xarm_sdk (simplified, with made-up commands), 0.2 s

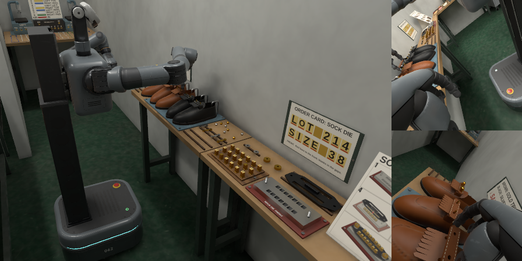R 562 60 897, 2 1 -100, 7 100 1, 46, tips 17 4 124, 27 88 125, 6 45 64, -14 43 56. L 250 441 876, 2 0 -100, -21 98 0, 45, tips 17 -4 124, 27 -88 125, 6 -44 75, -13 -40 66. Base. Camera -139 -1425 1485, 42 77 -48, 88 -47 3
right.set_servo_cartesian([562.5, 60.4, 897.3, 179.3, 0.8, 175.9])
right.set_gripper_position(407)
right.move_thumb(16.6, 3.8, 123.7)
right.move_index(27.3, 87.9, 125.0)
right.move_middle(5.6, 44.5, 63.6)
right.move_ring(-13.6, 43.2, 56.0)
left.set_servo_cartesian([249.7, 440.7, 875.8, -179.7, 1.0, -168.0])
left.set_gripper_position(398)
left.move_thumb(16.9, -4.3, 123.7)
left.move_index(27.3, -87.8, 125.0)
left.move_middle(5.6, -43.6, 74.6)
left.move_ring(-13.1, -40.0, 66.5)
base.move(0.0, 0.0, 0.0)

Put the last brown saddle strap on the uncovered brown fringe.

right.set_servo_cartesian([560.8, 61.4, 891.1, 179.3, 0.8, 176.4])
right.set_gripper_position(271)
right.move_thumb(18.6, 21.7, 123.7)
right.move_index(26.4, 71.6, 124.1)
right.move_middle(5.6, 44.6, 63.5)
right.move_ring(-13.5, 43.2, 55.9)
left.set_servo_cartesian([249.7, 440.7, 875.7, -179.7, 1.0, -168.1])
left.set_gripper_position(396)
left.move_thumb(17.1, -4.4, 123.7)
left.move_index(27.1, -87.6, 125.0)
left.move_middle(5.6, -43.9, 74.4)
left.move_ring(-13.1, -39.9, 66.7)
